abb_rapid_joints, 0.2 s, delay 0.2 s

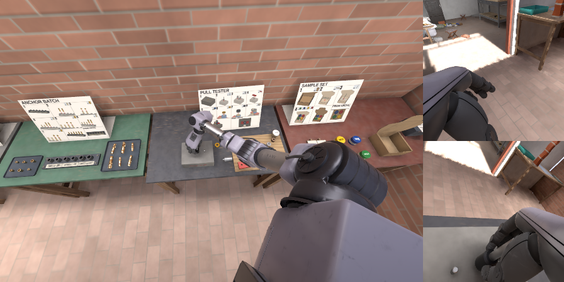R joints 19 19 65 55 -87 -94, 463 -331 893, 0 -1 -100, 11 99 -1, 18, tips 14 30 124, 22 65 125, 5 62 125, -12 59 122, -31 60 110. L joints -39 9 134 144 87 -52, 231 326 981, 50 12 -86, 35 -94 7, 96, tips 15 12 123, 26 -105 124, 5 -106 125, -16 -106 122, -40 -102 103. Torso joints 655. Base. Head -59 63. Camera 192 -54 1748, 23 -39 -89, -86 -51 0
T_ROB_R: MoveAbsJ [19.2,18.9,64.7,54.6,-87.2,-94.0], vmax, fine, tool0;
T_ROB_R: g_MoveTo 18.5;
T_ROB_R: Set_thumb [14.4,30.3,123.9];
T_ROB_R: Set_index [22.1,65.1,125.4];
T_ROB_R: Set_middle [5.0,62.4,124.6];
T_ROB_R: Set_ring [-11.8,59.3,122.0];
T_ROB_R: Set_little [-30.8,60.4,109.7];
T_ROB_L: MoveAbsJ [-38.8,9.0,134.1,144.5,86.7,-52.4], vmax, fine, tool0;
T_ROB_L: g_MoveTo 96.0;
T_ROB_L: Set_thumb [15.0,12.0,123.1];
T_ROB_L: Set_index [25.9,-105.4,124.4];
T_ROB_L: Set_middle [5.0,-106.2,125.3];
T_ROB_L: Set_ring [-16.1,-106.4,121.7];
T_ROB_L: Set_little [-39.7,-102.0,103.2];
Set_torso [655.2];
Set_base [0.0,0.0,0.0];
Set_head [-59.1,63.2];

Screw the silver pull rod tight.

T_ROB_R: MoveAbsJ [2.0,17.9,85.9,42.0,-59.5,-43.1], vmax, fine, tool0;
T_ROB_R: g_MoveTo 3.1;
T_ROB_R: Set_thumb [17.8,52.0,116.4];
T_ROB_R: Set_index [21.1,50.6,120.9];
T_ROB_R: Set_middle [5.0,58.5,123.3];
T_ROB_R: Set_ring [-11.9,58.9,122.1];
T_ROB_R: Set_little [-31.2,60.1,109.7];
T_ROB_L: MoveAbsJ [-38.7,9.1,134.1,144.5,86.8,-52.4], vmax, fine, tool0;
Set_base [-0.1,0.0,0.0];
Set_head [-59.0,63.2];
